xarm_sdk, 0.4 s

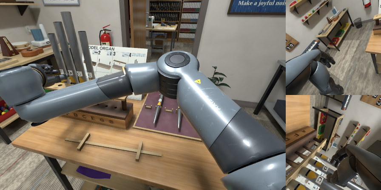R 687 38 256, 68 -68 -27, 69 72 -5, 30, tips 17 23 124, 26 70 124, 6 70 125, -13 41 66. L 458 442 288, 1 0 -100, -95 -31 -1, 68, tips 17 -4 124, 27 -89 125, 6 -89 125, -13 -40 66. Base. Head -25 33. Camera 131 -38 474, 76 -36 -54, -43 -90 0
right.set_servo_cartesian([687.2, 38.3, 256.4, -169.5, 74.0, 146.1])
right.set_gripper_position(268)
right.move_thumb(16.5, 23.4, 123.5)
right.move_index(25.6, 70.2, 124.5)
right.move_middle(5.6, 70.2, 124.6)
right.move_ring(-13.2, 40.7, 66.4)
left.set_servo_cartesian([457.7, 442.4, 287.6, -179.4, -0.3, -71.9])
left.set_gripper_position(602)
left.move_thumb(16.9, -4.5, 123.6)
left.move_index(27.4, -89.0, 124.8)
left.move_middle(5.6, -89.1, 124.8)
left.move_ring(-13.1, -40.2, 66.2)
base.move(0.0, 0.0, 0.0)
head.move(-25.2, 32.8)

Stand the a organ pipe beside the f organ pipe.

right.set_servo_cartesian([627.4, -45.7, 254.6, -172.4, 55.9, 143.8])
right.set_gripper_position(266)
right.move_thumb(16.6, 23.7, 123.6)
right.move_index(25.6, 70.7, 124.5)
right.move_middle(5.6, 70.2, 124.7)
left.set_servo_cartesian([457.9, 441.9, 287.7, -179.4, -0.2, -71.8])
left.set_gripper_position(601)
left.move_thumb(17.0, -4.1, 123.5)
left.move_index(27.8, -89.6, 124.8)
left.move_middle(5.6, -89.5, 124.8)
left.move_ring(-13.3, -40.3, 65.7)
head.move(-25.1, 32.9)
